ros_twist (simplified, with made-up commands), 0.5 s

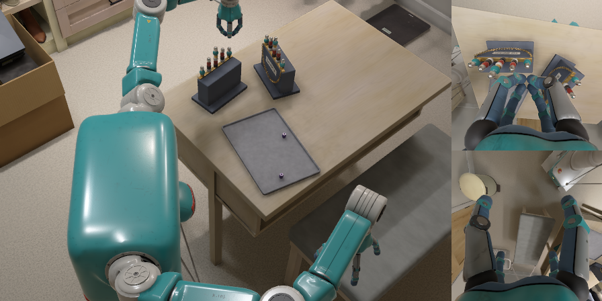R 528 -178 301, 0 0 -100, 0 100 0, 126, tips 0 -73 123, 72 0 123, 0 72 123, -72 0 123. L 322 721 238, 0 -1 -100, 5 100 -1, 7, tips 0 10 123, 10 0 124, 0 -11 124, -11 0 124. Base. Camera 173 -791 1514, 6 61 -79, 100 -8 1

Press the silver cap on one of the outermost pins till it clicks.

right_twist: {linear: {x: 0.000, y: 0.000, z: 0.000}, angular: {x: 0.00, y: 0.00, z: 0.00}}
right_gripper: {position: 0.126}
right_thumb: {thumb_x: 0.000, thumb_y: 0.000, thumb_z: 0.000}
right_index: {index_x: 0.000, index_y: 0.000, index_z: 0.000}
right_middle: {middle_x: 0.000, middle_y: 0.000, middle_z: 0.000}
right_ring: {ring_x: 0.000, ring_y: 0.000, ring_z: 0.000}
left_twist: {linear: {x: 0.002, y: 0.000, z: -0.099}, angular: {x: 0.00, y: 0.00, z: 0.00}}
left_gripper: {position: 0.000}
left_thumb: {thumb_x: 0.000, thumb_y: -0.013, thumb_z: -0.004}
left_index: {index_x: -0.018, index_y: 0.000, index_z: -0.007}
left_middle: {middle_x: 0.000, middle_y: 0.016, middle_z: -0.006}
left_ring: {ring_x: 0.018, ring_y: 0.000, ring_z: -0.007}
cmd_vel: {linear: {x: 0.000, y: 0.000}, angular: {z: 0.000}}
